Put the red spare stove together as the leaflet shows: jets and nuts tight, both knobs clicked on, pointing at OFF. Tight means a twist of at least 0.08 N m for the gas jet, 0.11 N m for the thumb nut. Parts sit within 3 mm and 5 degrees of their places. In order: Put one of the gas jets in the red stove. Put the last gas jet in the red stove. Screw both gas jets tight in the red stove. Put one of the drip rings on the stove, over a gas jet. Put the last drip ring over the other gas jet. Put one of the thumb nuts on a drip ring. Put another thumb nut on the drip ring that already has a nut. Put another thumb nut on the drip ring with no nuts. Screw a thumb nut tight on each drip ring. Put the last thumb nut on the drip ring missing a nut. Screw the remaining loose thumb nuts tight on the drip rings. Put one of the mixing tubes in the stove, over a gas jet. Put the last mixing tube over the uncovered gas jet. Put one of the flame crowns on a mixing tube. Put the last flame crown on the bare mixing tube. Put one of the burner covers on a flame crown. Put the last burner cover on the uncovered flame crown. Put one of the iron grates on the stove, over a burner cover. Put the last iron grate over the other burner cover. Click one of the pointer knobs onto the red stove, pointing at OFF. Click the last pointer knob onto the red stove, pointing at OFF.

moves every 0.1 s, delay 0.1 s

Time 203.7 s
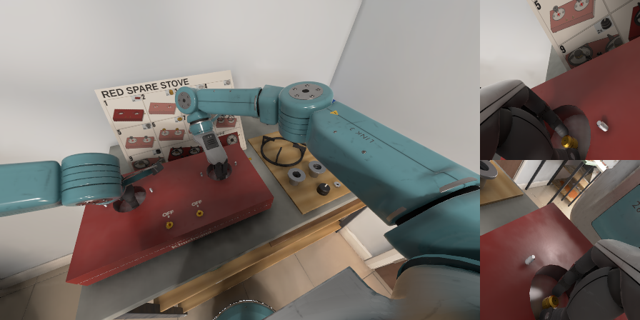C546 R483600332499600499547500411010t515529625i515564626m507544574e530542323 L425600308501600500579500439009t515470624i516436626m506457574e386532253 E477546

Rt500504500i500497500 L500501500t500498500i500503500
R500501501t500506500i501494500 L500502500t500496500i500505500
Rt500506500 Lt500496500i500505500
Rt500506500i500498500 Lt500496500i500506500
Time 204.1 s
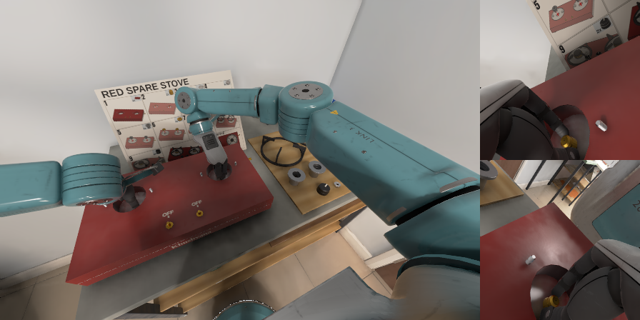C546 R483600332500600500546500411006t515532625i515562626m507544574e530542323 L425600308500600500579500439006t515469624i516438626m506457574e386532253 E477546

Rt500503499i500495499 Lt500498500i500500499
R500501500500503500500t501508497i502490497m500500498e500497501 L500500500500503500500t500496499i501506498m500500499
R500501500500521500500t501513495i503485495m500500497e513498505 L500501500500521500500t501491497i502512496m500500497
R500501501500541500500t501515495i503484494m500500497 L500501500500540500500t501487496i502516495
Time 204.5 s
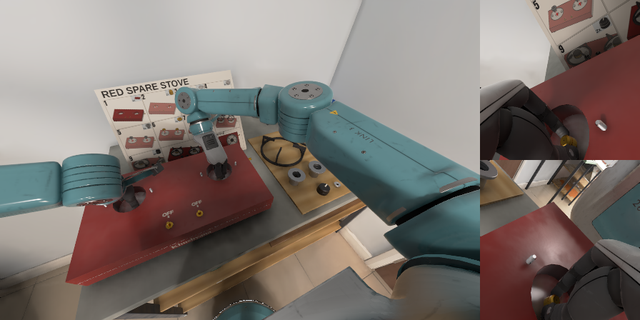C546 R483600332500600500545500411003t515534625i515560626m507544573e530542323 L425600308500600500578500438004t515467624i516440626m506457574e386532253 E477546

R500500501500552500500m500500497e544501511 L500500500500550500500t501487496m500500497
R500500501500554500500m500500497 L500500500500552500500t501487496i503515495m500500497
R500500501500553501500t504513496m500500497e553497506 L500500500500551500500m500500497e482497465
R500500501500551501500m500500497 L500500499500549499500t500487496m500500497
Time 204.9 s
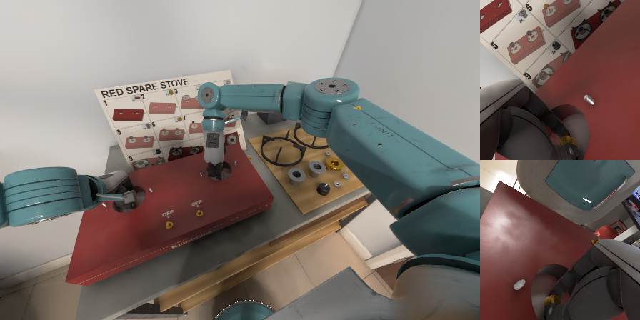C546 R483600333501600501481501402001t513536624i517559626m507544569e545542327 L425600308500600499525499403002t516465624i516442626m506456570e377532238 E477546

R500500501500545501500 L500500500500543499500e495487483
R500500501499539501500t504514495m500500497 L500500500500537499500t500488496m500500497
R500500501500535501500e531489496 L500500500500533499500
R500500501500534501500m500500497 L499500500500532499500t501488496m500500497
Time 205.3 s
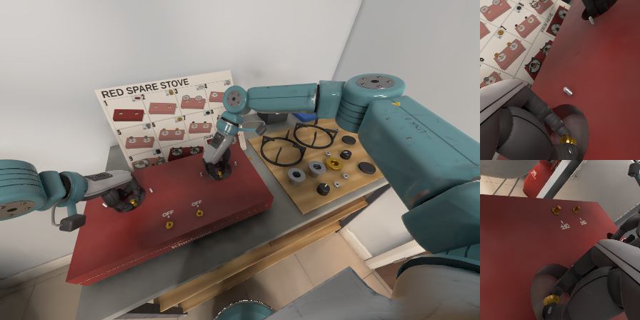C546 R483600333501600500425501434001t514535624i517559625m507544566e563540327 L425600308500600499463499407001t515465624i517441626m507456567e375528231 E477546

R500499501500534501500 L499500501500533500500e500509505
R500499501500534501500e516475494 L500500501500533500500m500499498
R500500501500532500500m500501499 L501500501501532500500
R500500500500530500500e499462493 L500500500501530500500
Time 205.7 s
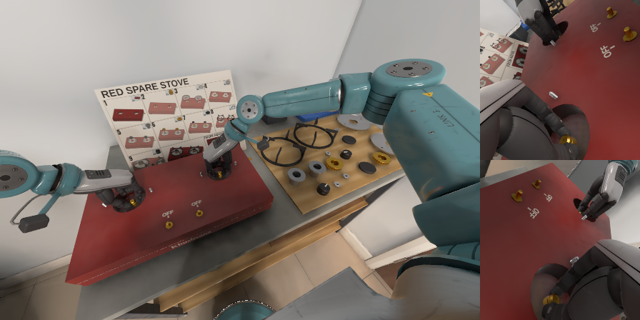C546 R483600333500600500403500477001t515535624i517559625m507544563e572532325 L425600308500600499425499433002t516465624i517442626m507456564e375531233 E477546

R501500500500529500500e494466492 L500500500500528500500
R501500500500528500500e497480496 L500500500500527500500
R501500499499529500500e504503500 L500500500500529500500e505506510
R500500499500533500500e507523504 L500500500500532501500
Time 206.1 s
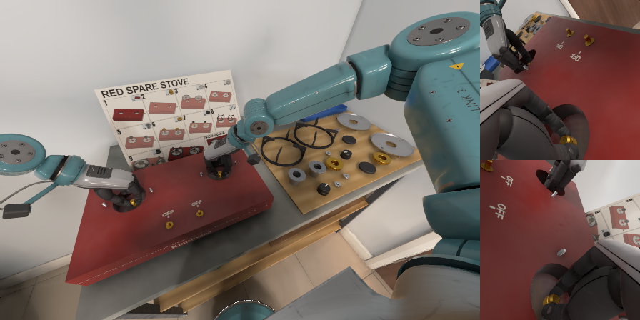C546 R483600333501600500402501519002t515535624i517559625m507545563e571520323 L426600308500600500405500469002t516465624i517442626m507455564e377537239 E477546

R500500500500537500500 L500500501499535501500
R500500501500543500500 L500500501500540500500
R500500501501549500500 L500500500500546500500
R500499500501553500500 L500500500500551501500
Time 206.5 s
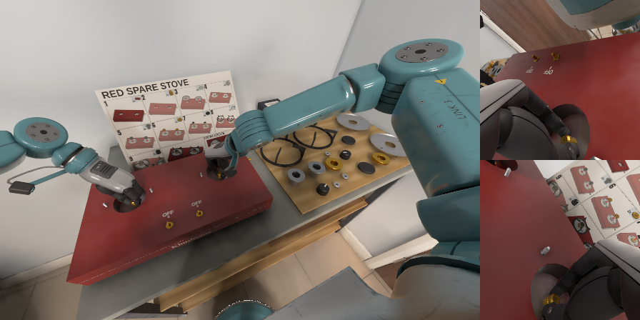C546 R483601333501600499424501565001t515536624i517559625m507545563e570528325 L425601308500600500402500519002t517465624i517442626m507455564e383540250 E477546

R500499500501554500500e454503505 L500500500500552501500e533499535
R500500500500555500500e449500501 L500500499500552501500
R500499500500555500500e448499497 L500500500500552501500t495488496m500500499
R500499500500554499500t504514495i501487495 L501500501500540501500
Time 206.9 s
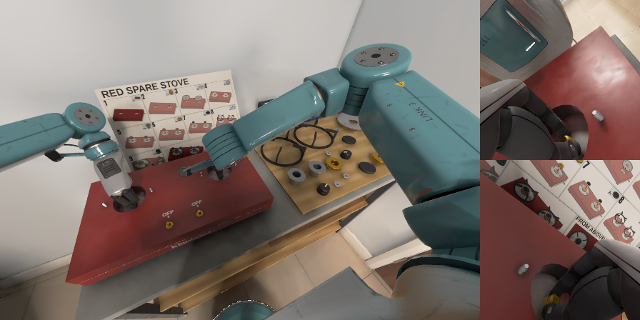C546 R483600333499600499491500600002t515535624i517558625m507545563e553529327 L425600307500600500440500580000t520464624i517442626m507455564e396540264 E477546

R500500500500554499500e456504493 L502500502500519500500
R500499500500541499500e466497492
R500499500500520499500 L503500501501501500500t493491496
Rt506515495
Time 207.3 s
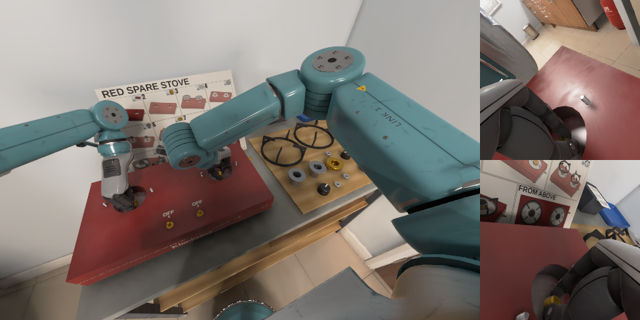C546 R483600333499600500558500582002t514535624i516558625m507545563e537529324 L425600307500600499472501596000t521463623i517443625m507455563e402540268 E477546

hold
hold
L504500502
Lt492491497
R501499500500501500500
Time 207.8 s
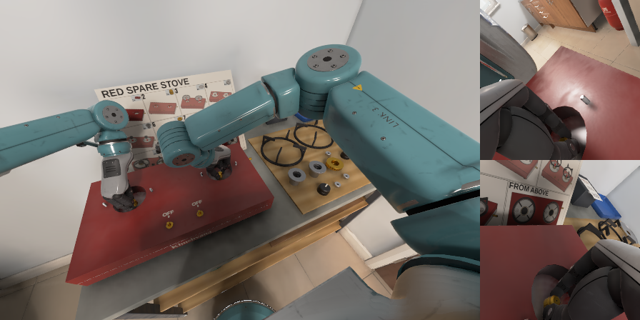C546 R483600332500600500561500579002t514535624i516558625m507545563e535529324 L425600307500600499473500596000t520463623i517443625m507455563e402540268 E477546

hold
R501499500
hold
Rt507515495i502488496
hold
Rt505511497i501491497 Lt494493497i501510496
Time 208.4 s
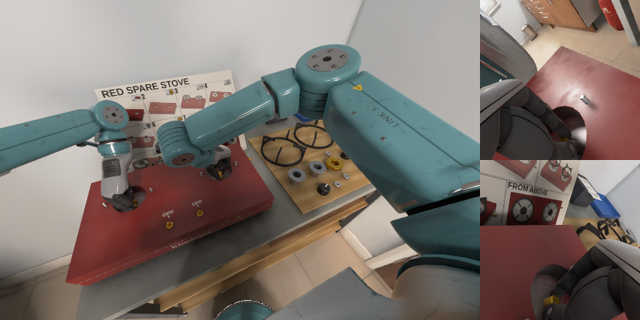C546 R483600332500600500562500578002t514535624i516558625m507545563e535529324 L425600307500600499473500596000t519464623i517443625m507455563e402540268 E477546

R501498501t501503499i500497499 L504498502t498498499i500503499
R501497501500495500500t499499500i500501500 L504497502501495500500t500501500i500499500
R501495501500478500500t500499500 L503496501501477500500t500501500i500499500
R501495500500461500500t500499500i500502500e528486504 L502496501501460500500t500502500i500500499e479499484
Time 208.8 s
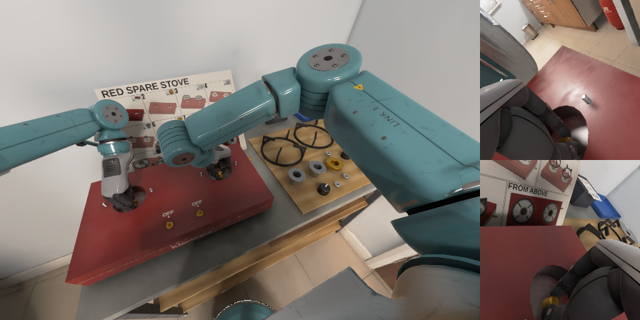C546 R483599332500600500560500580004t515533624i516559625m507545563e536529324 L425599307500600500471500596002t519465623i517441626m507455563e402540268 E477546

R501497500500452500500t500499500i500503500e537486504 L500497500500451500500t500502500i500499499e472498477
R500499500500450500500t500499499 L499498500500449500500t500502500i500498500
R500503500499449500500 L499502500500449499500t500502500i500498500
R500505500500454500500t500499500i499501500m500500502e542500501 L500505500500454499500t500501500m500500501e472500468
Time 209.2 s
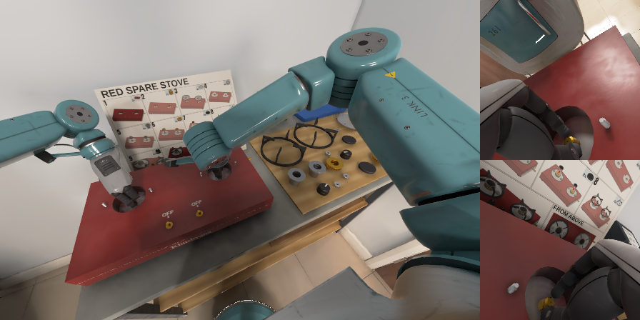C546 R483598333500600500501500600007t515531624i516562625m507545563e549524325 L426598308499600500420499559006t520468624i517439625m507455563e391539259 E477546

R501503499500472501500i499501500m500499507 L500504500500472499500t498501500i499498500m500501505
Rm500499505 L500501500500489499500t497501501m500501506
R500501500i500501500m500497505 Lt497501501i499499500m500500506
R499501501500500500500m499498504 Lt498501501m500500502
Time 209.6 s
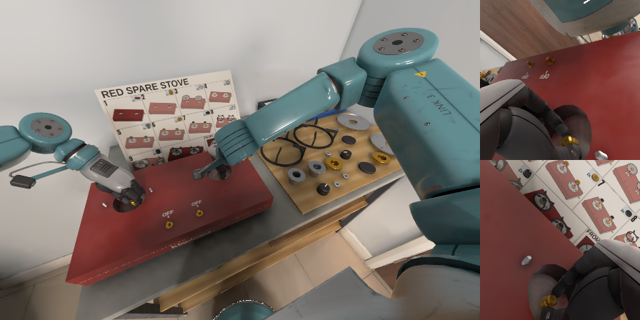C546 R483599333500600500459500591008t515530624i515563625m507544568e560524325 L426600308500600499402500520008t518469624i516437626m507456567e384540250 E477546

Lt498501500i499500500m500500502
R500500500t501501500m499502504 Lt499499500i499501500m500500505
R500501499t500505500i500495500m500502503 L499501499t499494500i500505500
R499503499 L499502499
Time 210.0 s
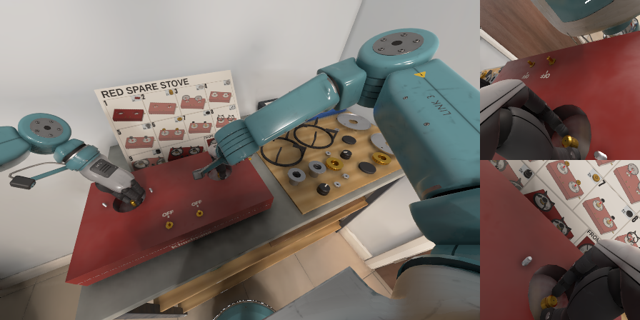C546 R483599333500600501459499591008t515530624i515564625m506542572e560524325 L426600308500600499402500520009t516470625i515436626m507456571e384540250 E477546

R499503499t500505500i500495500 L499502499t500494500i501506500
Rt501500500i500498500 Lt500498499i500502499
Rt502511496i502489496m500500499 Lt501488496i502512496m500500498
Rt503521492i504479491m500500497 Lt503477491i504522491m500500497
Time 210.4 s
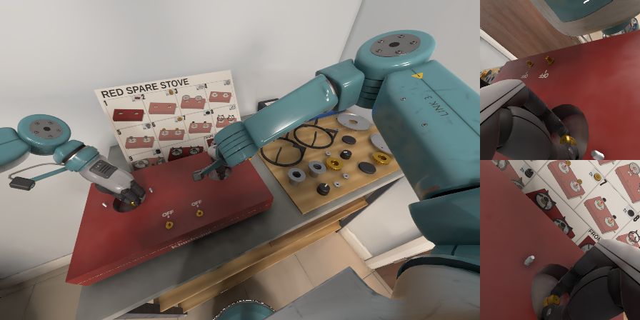C546 R483600332500600501459499591004t515533625i515560626m506544574e560525326 L425600308500600499402500520003t515466625i516440626m507456574e383540250 E477546

R499501500499502500500t503528488i505473487 L500500500500502500500t503472487i505527487m500500497
R499500499500505500500m500500497 L500500500500505500500m500500497
R499500499500506500500m500500497 L500500500500507500500t503472488i502527487m500500497
R499500499500507500500m500500497 L500500500500508500500m500500497
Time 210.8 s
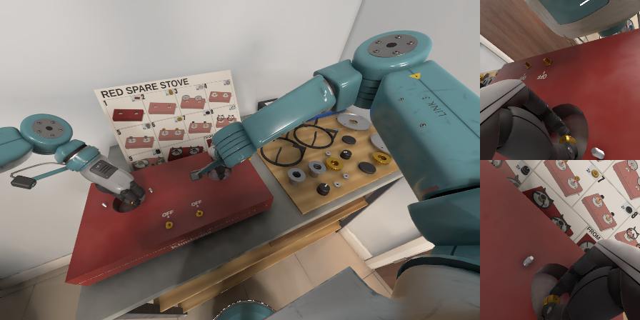C546 R483600332500600500463500593000t515536624i517558625m506544571e559525326 L425600308500600499403500524000t515464624i517442625m507456570e384540251 E477546

R499500500500507500500m500500497 L500500500501508501500t504472488m500500497
R499500500500507500500 L500500500501507501500
R500500500500507500500m500500497 L500500500500507500500m500500497
R500500500500508500500 L499500500500508500500
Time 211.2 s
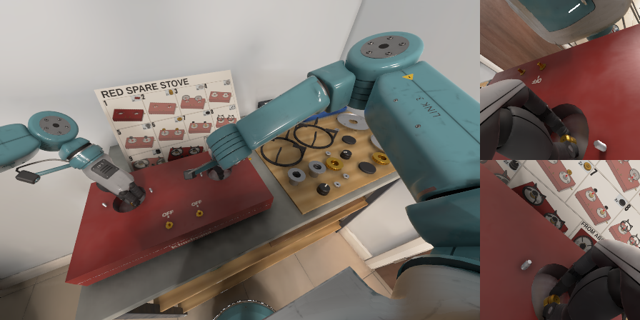C546 R483600332500600500473500596000t514536624i517558625m506544567e556525326 L425600308500600500406500534000t517464624i517442625m507456567e385540253 E477546

R500500500500508500500m500500497 L499500500500508500500m500500497
R500500500500507500500 L500500499500507501500
R500500500500505500500e494497499 L500500499500505501500
Rt507526489m500501498 L499500499500503500500t501473488m500499499
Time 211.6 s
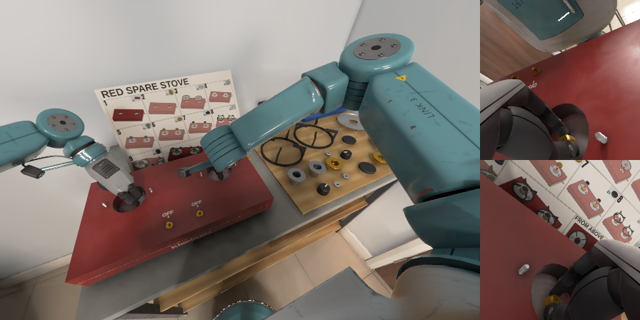C546 R483600332500600500483500599000t513536624i517558625m506544564e554526326 L426600308500600500410500544000t518464624i516442625m507456564e387541255 E477546

hold
hold
R500500500500501500500
R500500500500503500500 L500500499500503501500
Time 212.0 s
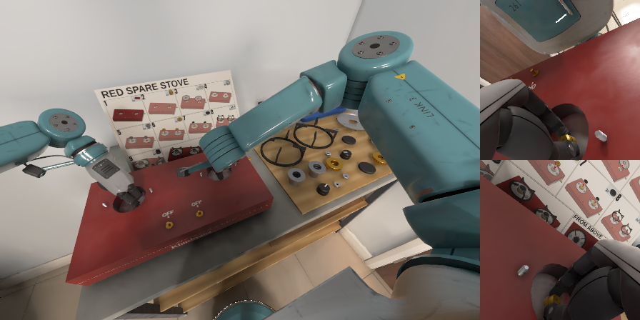C546 R483600332500600500485500599001t513536624i517558625m506545563e553525326 L425600308500600500411500545001t518464624i516442625m507455563e388541256 E477546

R499500499500505500500 L500500499500505501500
R499500499500506500500 L499500499500507500500
R500500500499507500500 L499500499500507500500
R500500500499507500500t509527488 L499500499499507500500
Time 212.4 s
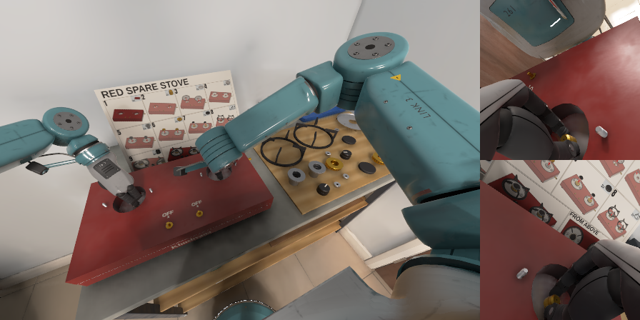C546 R483600332500600500492500600000t513536624i517558625m506545563e551526326 L425600308500600500414500552001t518464624i516442625m507455563e389541257 E477546

R500500499500507500500 L499500499499506500500t499473488
R500500499500506499500 L499500500500506500500e504496505
R500500500500506499500 L500500500501506501500
R500500500 L501500501501504501500
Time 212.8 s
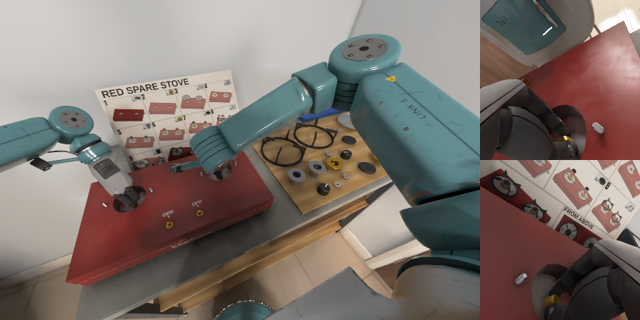C546 R483600332500600500501500600000t512536624i517558625m506545563e549526326 L425600307500600499419501559000t516463624i517442625m507455563e391541259 E477546

L501500501500502500500
hold
Rt511527488i503476488
hold
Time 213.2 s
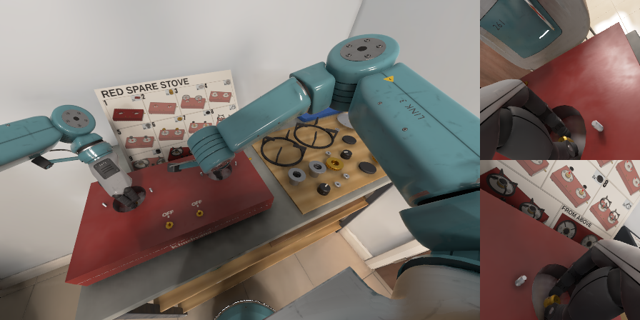C546 R483600332500600500503500600000t512536624i517557625m506545563e548526326 L425600307500600499421500561000t516463624i517443625m507455563e391540259 E477546

hold
R500500500500503500500 L501500502501503500500
R500500500500506500500 L501500502501505500500
R500500500500507500500 L501500502501506500500
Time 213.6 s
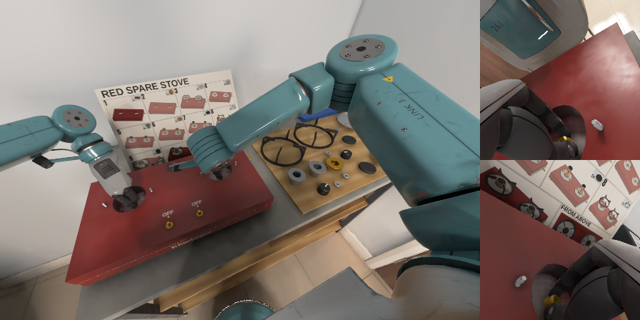C546 R483600332500600500506500600000t513536624i517557625m506545563e548526326 L425600307500600499423500564000t516463624i517443625m507455563e392540260 E477546

R500500500500507500500 L501500502500506500500
R500500500500507500500t512527488i503476489 L502500502500507500500
R500500500500507500500 L502500502501507500500
R500500500500507500500e495498499 L502500502501507500500
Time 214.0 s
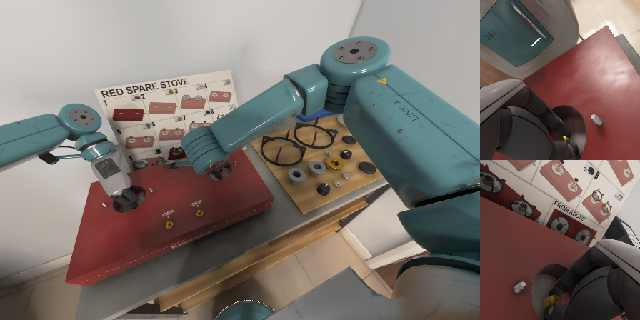C546 R483600332500600500516499599001t513536624i517557625m506545563e546527325 L425600307500600499429501570000t517463624i517443625m507455563e393541261 E477546

R500500500499506500500 L501500502501506500500
R500500500499504500500
hold
hold
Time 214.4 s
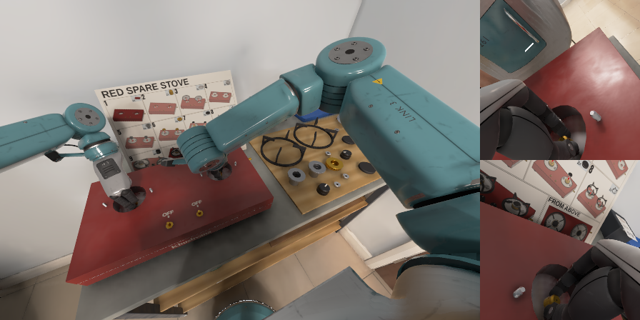C546 R483600332500600500522500598001t513536624i517558625m506545562e544527325 L425600307500600499434500575000t518463624i517443625m507455563e395541262 E477546

Rt513528488
hold
R500500500500502500500 Lt499487495i502514494
R500500500500504500500 L502499502t500499500i500501500
R500500500500506500500 L501498502t500501500i500499500
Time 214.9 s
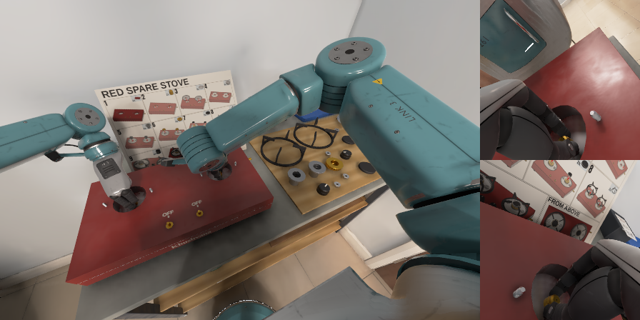C546 R483600332500600500523500597001t514536624i517558625m506545562e543527325 L425600307500600499434500575000t518463624i517442625m507455563e395541262 E477546

R500500500500507500500 L501497501500501500500t500501500i500499500
R500500500500507500500 L501497501t499502499i500499499
R500500500500507500500 L501497501t499502499i500499499
R500500500500507500500 L500497500t498506500i499495500m500502503
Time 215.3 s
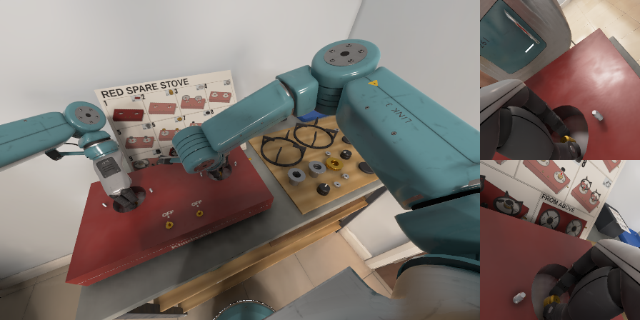C546 R483600332500600500531500595001t514536624i517558625m506545562e542528325 L425600308500600499434500575004t519466624i517439626m507455563e395540263 E477546

R500500500500507500500t513528487 Lt498505500i499495500m500501503
R500500500500506500500 Li499497500m500501507
Lt498501500
hold
